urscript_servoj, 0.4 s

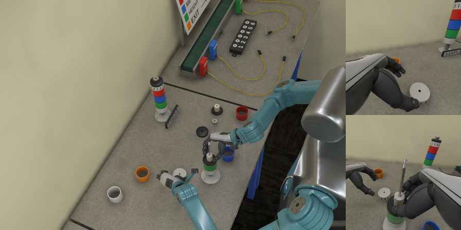R joints 49 23 -73 117 8 -85 112, 451 5 162, 21 49 -84, 93 -37 1, 32, tips 15 23 125, 22 70 125, 4 70 125. L joints 40 32 -52 85 40 -38 62, 568 111 83, 8 -61 -79, -99 -12 0, 70, tips 15 -4 124, 21 -89 125, 4 -90 125. Torso joints 409. Base. Camera 85 775 1554, 34 -51 -79, -89 -44 -10
servoj([0.8555, 0.4029, -1.2696, 2.0498, 0.1331, -1.4877, 1.9473]) # right
rq_move(171) # right
set_thumb([0.015, 0.023, 0.125]) # right
set_index([0.022, 0.070, 0.125]) # right
set_middle([0.004, 0.070, 0.125]) # right
servoj([0.7029, 0.5613, -0.9094, 1.4757, 0.6949, -0.6580, 1.0759]) # left
rq_move(70) # left
set_thumb([0.015, -0.004, 0.124]) # left
set_index([0.021, -0.089, 0.125]) # left
set_middle([0.004, -0.090, 0.125]) # left
set_torso([0.409])
set_base([0.000, 0.000, 0.0000])

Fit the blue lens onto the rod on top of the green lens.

servoj([0.8537, 0.4386, -1.2538, 2.1023, 0.1486, -1.5058, 1.9417]) # right
rq_move(142) # right
set_thumb([0.015, 0.016, 0.125]) # right
set_index([0.022, 0.078, 0.125]) # right
set_middle([0.004, 0.078, 0.125]) # right
servoj([0.7025, 0.5609, -0.9091, 1.4770, 0.6930, -0.6592, 1.0773]) # left
rq_move(68) # left
set_index([0.021, -0.088, 0.125]) # left
set_base([0.000, 0.000, 0.0001])
